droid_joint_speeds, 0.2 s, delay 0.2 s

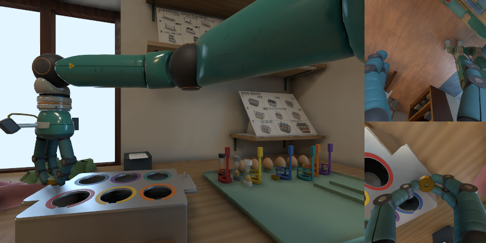R joints 105 41 -75 66 -87 90 -152, 603 -112 107, 0 -1 -100, 94 33 0, 19, tips 0 -18 144, 12 18 146, -12 18 146. L joints 124 136 -86 127 -69 105 -71, 246 470 242, 0 0 -100, 0 -100 0, 126, tips 0 75 145, 12 -74 147, -12 -74 147. Torso joints 439. Base. Head -46 0. Camera 167 -65 231, 70 -72 0, -72 -70 0

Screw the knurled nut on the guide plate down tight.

[0.01, -0.03, -0.01, -0.04, 0.01, 0.01, 1.29, 0.97, 0.000, 0.005, -0.002, 0.000, -0.007, 0.000, 0.000, -0.007, -0.004, 0.00, 0.00, 0.00, 0.00, 0.00, 0.00, 0.00, 0.00, 0.000, 0.000, 0.000, 0.000, 0.000, 0.000, 0.000, 0.000, 0.000, 0.000, 0.000, 0.000, 0.00, 0.00, 0.00]
